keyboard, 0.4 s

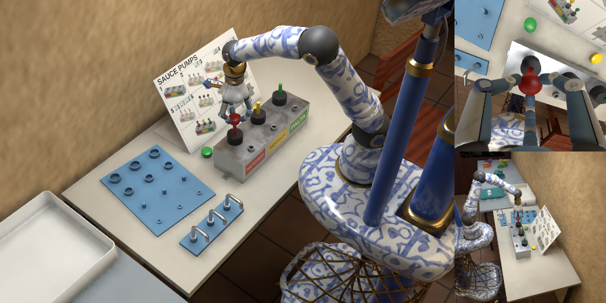R 10 1140 1256, 0 100 0, 72 0 69, 34, tips 0 -25 145, 22 12 145, -22 13 145. Base. Camera 2153, -1 72 69, 100 1 0

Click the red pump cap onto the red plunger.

> f15 z3 thumb 0 -21 9 index 26 15 13 middle -27 16 14
